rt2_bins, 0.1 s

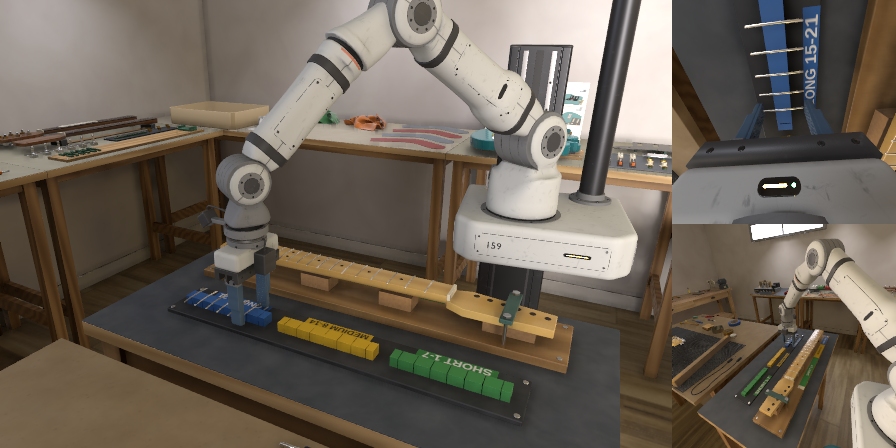R 524 -409 28, 0 -1 -100, -99 14 0, 58. Base. Camera 1168 -18 456, -88 -32 -35, -35 94 0

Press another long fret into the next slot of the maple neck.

0 128 128 130 128 128 128 141 128 128 128
